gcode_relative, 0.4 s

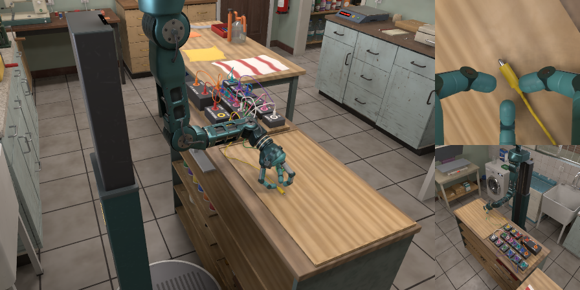R 428 -132 909, 17 -42 -89, -35 82 -45, 28, tips 0 -22 137, 20 11 136, -19 11 136. Base. Camera -186 -933 1717, 35 76 -54, 91 -40 1

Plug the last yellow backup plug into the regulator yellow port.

G91 G1 X1.0 Y-0.6 Z-12.9 A0.0 B0.0 C0.0 S28.4
